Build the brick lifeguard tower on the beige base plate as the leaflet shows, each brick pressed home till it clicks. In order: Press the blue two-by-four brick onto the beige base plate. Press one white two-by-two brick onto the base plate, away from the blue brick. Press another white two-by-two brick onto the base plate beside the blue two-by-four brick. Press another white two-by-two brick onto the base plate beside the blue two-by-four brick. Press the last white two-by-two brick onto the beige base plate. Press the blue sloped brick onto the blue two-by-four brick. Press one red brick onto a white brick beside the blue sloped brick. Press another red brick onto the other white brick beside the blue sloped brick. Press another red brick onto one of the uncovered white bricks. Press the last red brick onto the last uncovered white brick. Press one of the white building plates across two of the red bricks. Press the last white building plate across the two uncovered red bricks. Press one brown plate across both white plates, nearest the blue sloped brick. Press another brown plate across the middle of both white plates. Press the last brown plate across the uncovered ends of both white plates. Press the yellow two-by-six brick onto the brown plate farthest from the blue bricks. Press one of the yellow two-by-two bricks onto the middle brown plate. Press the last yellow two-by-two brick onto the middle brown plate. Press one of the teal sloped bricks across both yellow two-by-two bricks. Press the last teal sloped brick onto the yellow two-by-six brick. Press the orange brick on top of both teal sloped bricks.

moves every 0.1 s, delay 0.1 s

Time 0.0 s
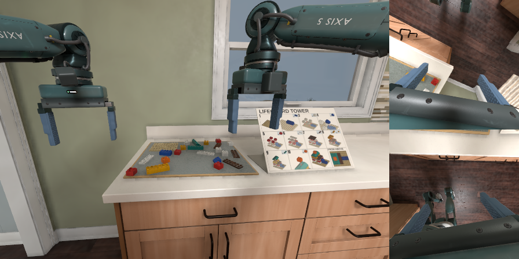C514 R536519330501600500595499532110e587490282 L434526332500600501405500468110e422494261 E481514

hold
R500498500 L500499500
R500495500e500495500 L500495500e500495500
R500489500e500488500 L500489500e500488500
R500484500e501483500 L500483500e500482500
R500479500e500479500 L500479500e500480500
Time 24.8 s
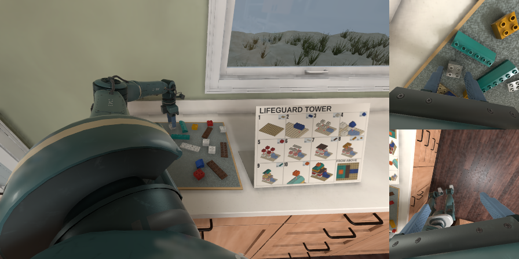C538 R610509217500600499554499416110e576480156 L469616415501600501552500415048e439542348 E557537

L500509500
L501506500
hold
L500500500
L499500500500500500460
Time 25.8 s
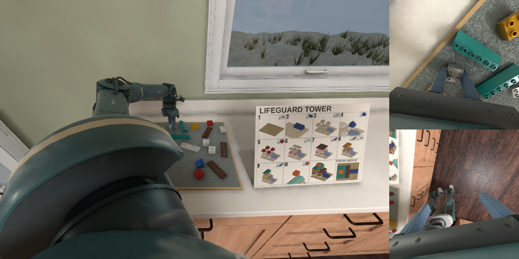C538 R610509217500600499554499416110e576480156 L469619415501600501553500415031e440542348 E557537

hold
hold
L496494499500498500500
L490488499500494500500
L476480498500486500500
L462476497500479500500
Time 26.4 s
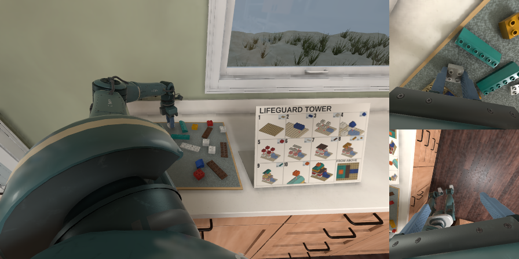C538 R610509217500600499554499416110e576480156 L464614415501600501561501421031e436542346 E557537

L450482496500472500500e475500484
L444492495499469500500e477502484
Re500501501 L442499495499467500500e480504485
L442501495500467500500
L444504495500469500500
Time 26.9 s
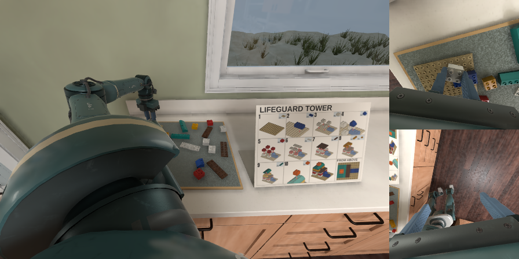C538 R610508217500600499554499416110e576479156 L436609413501600501594499465031e424542339 E557537

L449507495500472501500
L463509497500479501500
L478510499500488500500
L491508500500495500500
L498505500
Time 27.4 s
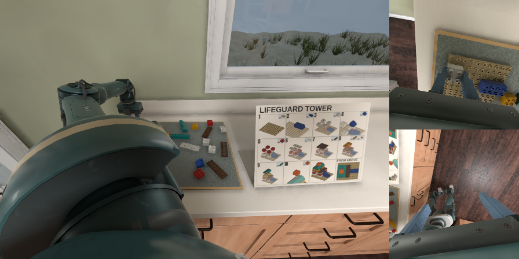C538 R610508217500600499554499416110e576479156 L419613411501600501600499497031e423542338 E557537

L500502500
hold
hold
L500503500500499500500
L500506501
L500506501
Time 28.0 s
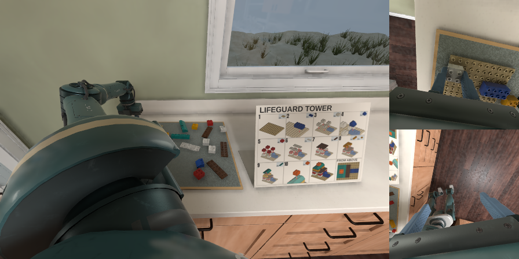C538 R610509217500600499554499416110e576479156 L419615411501600501600499498031e423542338 E557537

L500504500
L500502498
L500502497500500501500
L501501499
L501501501500500500500
